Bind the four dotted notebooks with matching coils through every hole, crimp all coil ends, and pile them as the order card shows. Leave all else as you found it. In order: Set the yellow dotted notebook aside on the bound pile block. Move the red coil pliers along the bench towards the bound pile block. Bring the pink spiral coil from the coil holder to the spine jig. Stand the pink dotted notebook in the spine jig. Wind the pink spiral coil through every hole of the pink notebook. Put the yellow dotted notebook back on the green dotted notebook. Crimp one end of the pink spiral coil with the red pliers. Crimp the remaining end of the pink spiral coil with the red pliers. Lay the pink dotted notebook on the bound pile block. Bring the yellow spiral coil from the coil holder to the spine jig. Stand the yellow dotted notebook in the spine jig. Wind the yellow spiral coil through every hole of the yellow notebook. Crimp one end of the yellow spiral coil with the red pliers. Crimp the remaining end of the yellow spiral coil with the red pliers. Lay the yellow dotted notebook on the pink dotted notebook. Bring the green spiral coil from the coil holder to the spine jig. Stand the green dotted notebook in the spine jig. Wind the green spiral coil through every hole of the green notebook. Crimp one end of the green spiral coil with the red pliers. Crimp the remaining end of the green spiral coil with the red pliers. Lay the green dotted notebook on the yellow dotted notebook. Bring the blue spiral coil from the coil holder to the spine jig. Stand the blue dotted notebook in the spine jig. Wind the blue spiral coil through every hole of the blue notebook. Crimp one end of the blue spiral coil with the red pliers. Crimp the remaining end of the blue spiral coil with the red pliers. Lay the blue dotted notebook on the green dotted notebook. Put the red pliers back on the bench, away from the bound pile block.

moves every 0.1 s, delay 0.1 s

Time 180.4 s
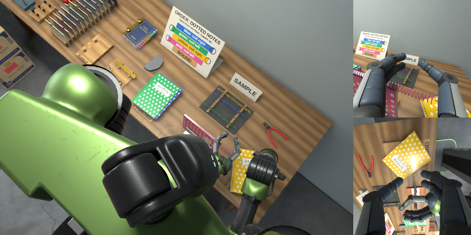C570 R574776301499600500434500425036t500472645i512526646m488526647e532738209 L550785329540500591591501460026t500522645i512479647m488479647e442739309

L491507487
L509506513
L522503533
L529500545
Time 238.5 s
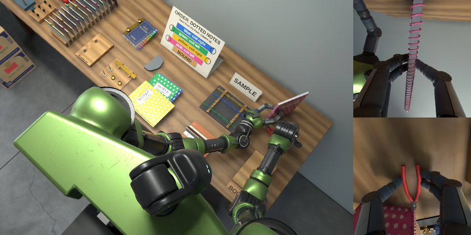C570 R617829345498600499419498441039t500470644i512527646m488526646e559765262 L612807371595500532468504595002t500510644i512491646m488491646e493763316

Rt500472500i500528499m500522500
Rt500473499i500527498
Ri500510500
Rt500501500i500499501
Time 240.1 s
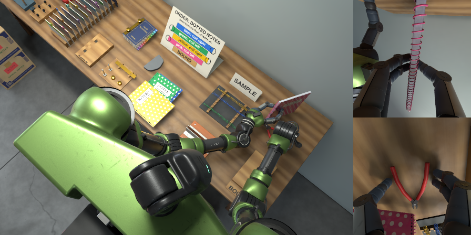C570 R617829345498600499419498441084t500448645i512551646m488550647e559765262 L612803371595500532468504595002t500511645i512491645m488491646e490764315

hold
hold
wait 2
L496497503492500497500
L493495506483500494500
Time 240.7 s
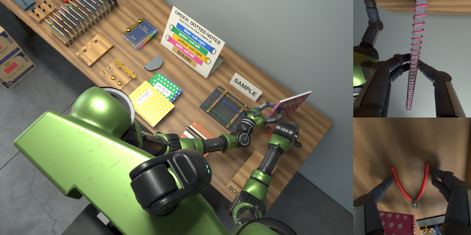C570 R617829345498600499419498441084t500448645i512551646m488550647e559765262 L612803371595500532468506594002t500511645i512491645m488491646e490765315

L488492511470500490500
L485490513460500486500
L485489513454500484500
L487490511453500483500
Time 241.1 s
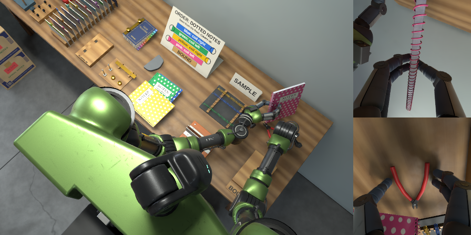C570 R617829345498600499419498441084t500448645i512551646m488550647e559765262 L608801375594500533471546584002t500511645i512491645m488491646e482767315

L490492509452500483500t500480491i500517491m500520489
L492494508452500483500
L494495506450501482500
L494495506448501482500
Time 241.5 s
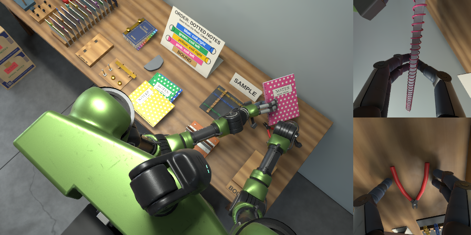C570 R617829345498600499419498441084t500448645i512551646m488550647e559765262 L605799379594500533484588545002t500511645i512491645m488491646e478768316

L496496504447501481500
L498497500446501481500
L501498496446501481500
L504499493445501481500
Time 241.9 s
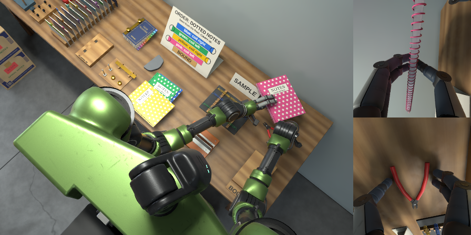C570 R617829346498600499419498441084t500448645i512551646m488550647e559765262 L604798379594500533505599486002t500511645i512491646m488492646e478768319

L505500492445501481500
L506500490445500481500
L507500488446500481500
L509499484446500481500
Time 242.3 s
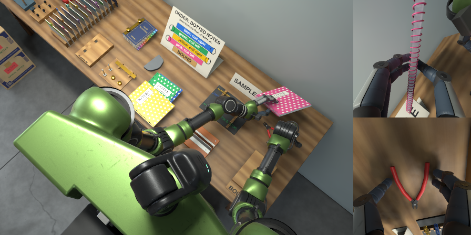C570 R617829346498600499419498441084t500448645i512551646m488550647e559765262 L607799377594501533524568431002t500511645i512491646m488492646e481766322

L509499483449500482500
L510498482454500483500
L509501484464501487500
L507504486475501490500
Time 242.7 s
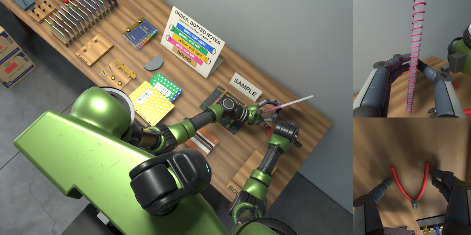C570 R617829345498600499419498441084t500448645i512551646m488550647e559765262 L610799371594500533532517407002t500511645i512491646m488492646e484765324

L505505490485500494500
L502504494493500497500
hold
hold
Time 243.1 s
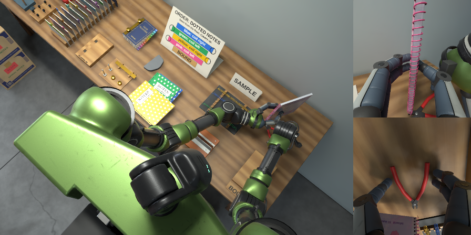C570 R617829345498600499419498441084t500448645i512551646m488550647e559765262 L612801369595500533533503406002t500511645i512491646m488492646e487764325

L499499499
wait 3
R500499500500499499500 L501503501t500479490i500517492m500518490
R501499500 L503506502
L504509502
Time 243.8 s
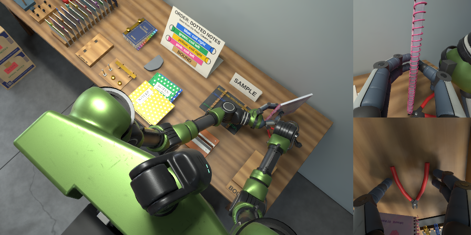C570 R618829346499600499419498441084t500448645i512551646m488550647e559765262 L612802369595500532532503405002t500511645i512491646m488492646e488763326

R501500500500499500500 L503510501
L501511500
R499499499 L500511500
L499507499
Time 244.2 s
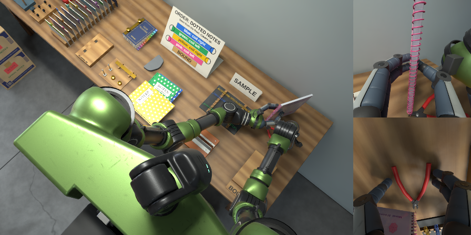C570 R618830346499600499420498440084t500448645i512551646m488550647e559765262 L613806369595500532532503405002t500510645i512491646m488492646e492762328

hold
hold
hold
Rt500505500i500495500m500496500
Rt500513500i500488500m500488500 L499499500
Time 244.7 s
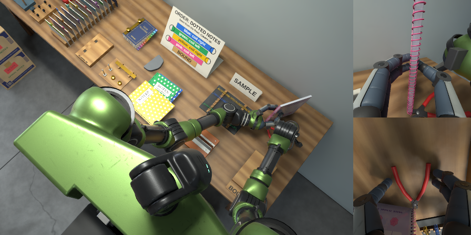C570 R618829346499600499420498440084t500449645i512551646m488550647e559765262 L613807369595500532532503405002t500510645i512491646m488492646e492761328

Ri500488500m500488500
Rt500512500i500488500m500488500
Rt500499500i500501500m500488500
Rt500497500i500503500m500488500
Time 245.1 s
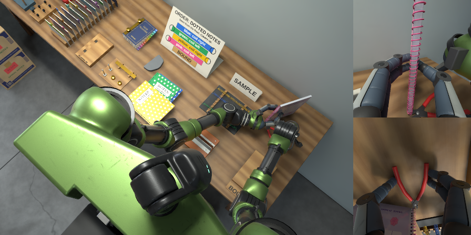C570 R618829346499600499420498440059t500461645i512539647m488537647e559765262 L613807370595500532532503405002t500510645i512491646m488492646e493761328

Rm500492500
Rt500510499i500493499m500500499
Rt500517498i500487499m500496498
Rt500521496i500484498m500492497
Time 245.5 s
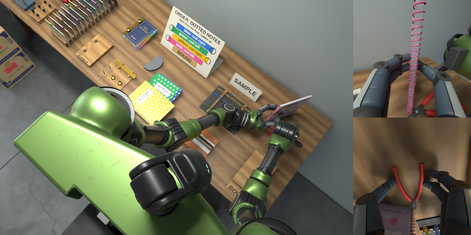C570 R618829346499600499420498440056t500462645i512539646m488530646e559765262 L613807370595500532532503405002t500510645i512491646m488491646e493761328

Rt500512498m500488498
Rt500511498i500488498m500483496
Rt500508499i500490499m500484497
Rt500510499i500490499m500485497
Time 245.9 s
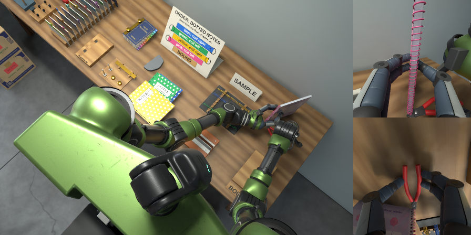C570 R618830346499600499420498440031t500475643i512524644m488523645e559765262 L613807370595500532532503405002t500510645i512491646m488492646e492761328

Rt500512498
Rt500513497
Rt500514496i500492498m500486496
hold
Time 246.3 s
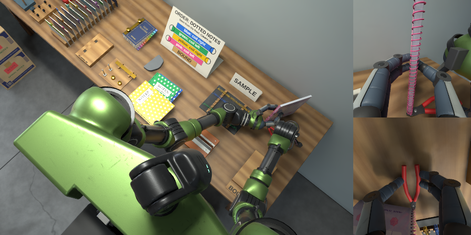C570 R618829346499600499420498440030t500474645i512523645m488521646e559765262 L613807370595500532532503405002t500510645i512491646m488492646e492761328

hold
Rt500507498i500496499m500493498
Rt500501500i500501500m500499500
Rt500498500i500502500m500502500
Rt500497500i500503500m500503500
Rt500496500i500503500m500504500
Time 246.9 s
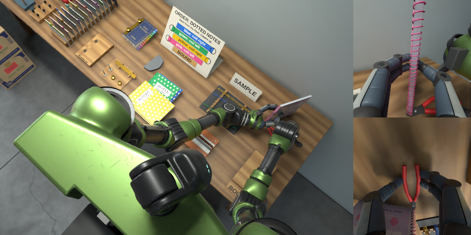C570 R618829346499600499420498440035t500472645i512525646m488524646e559765262 L613807370595500532532503405002t500510645i512491646m488492646e492761328

Rt500492500i500508500m500510500 Lt500479489i500518491m500518491
Rt500482500i500518500m500521499
Rt500473499i500528500m500523500
Rt500474499i500527499
